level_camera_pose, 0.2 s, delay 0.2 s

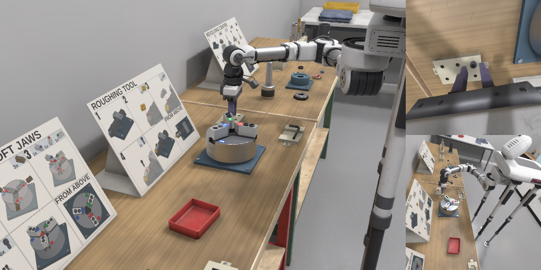R 105 628 1481, -1 100 0, -30 0 -95, 27. Base. Camera 688, 0 43 90, 100 1 0
R526657620499600500470500405027 B500500500

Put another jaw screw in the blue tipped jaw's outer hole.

R526661620499600500470500405024
